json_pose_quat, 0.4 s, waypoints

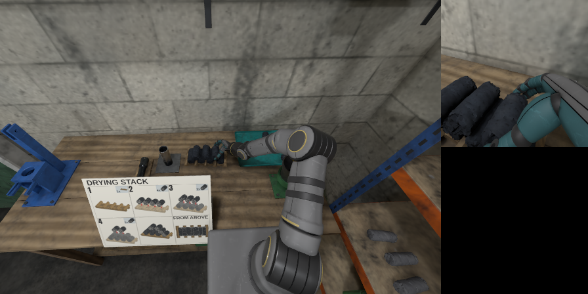R 569 150 70, 3 64 -77, 100 -4 0, 79, tips 15 -9 102, 18 82 104, 2 82 106. Base. Head -3 50. Camera 17 155 761, 64 -3 -77, -5 -100 0
{"arm": {"position": [0.569, 0.150, 0.070], "rotation": [0.235, -0.678, -0.651, -0.246], "gripper": 0.079, "thumb": [0.015, -0.009, 0.102], "index": [0.018, 0.082, 0.104], "middle": [0.002, 0.082, 0.106]}, "base": [0.000, 0.000, 0.000], "head": [-0.051, 0.872]}

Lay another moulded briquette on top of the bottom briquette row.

{"arm": {"position": [0.570, 0.149, 0.081], "gripper": 0.081, "thumb": [0.015, -0.012, 0.101], "index": [0.018, 0.086, 0.104], "middle": [0.002, 0.085, 0.106]}, "head": [-0.050, 0.871]}
